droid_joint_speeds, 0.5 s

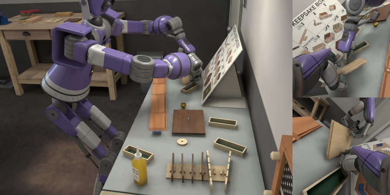R joints 105 15 -90 67 109 -44 -51, 569 97 862, 9 14 -99, 2 99 14, 0, tips 32 78 95, 28 107 122, 6 40 64, -10 37 59. L joints 90 57 -56 114 67 -77 25, 508 190 949, -11 5 -99, -89 44 12, 15, tips 17 -26 106, 17 -68 108, 6 -43 74, -10 -40 66. Torso joints 401. Base. Camera 633 -1273 1507, -21 86 -46, 98 21 -6

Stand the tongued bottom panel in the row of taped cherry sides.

[0.00, 0.00, 0.00, 0.00, 0.00, 0.00, 0.00, 1.00, 0.000, 0.000, 0.000, 0.001, 0.003, -0.002, 0.000, 0.000, 0.000, 0.000, 0.000, 0.000, 0.04, -0.05, -0.01, -0.05, 0.01, -0.06, -0.02, 0.86, 0.000, 0.000, 0.002, 0.000, 0.000, 0.000, 0.000, 0.000, 0.000, 0.000, 0.000, 0.000, 0.000, 0.000, 0.000, 0.000]
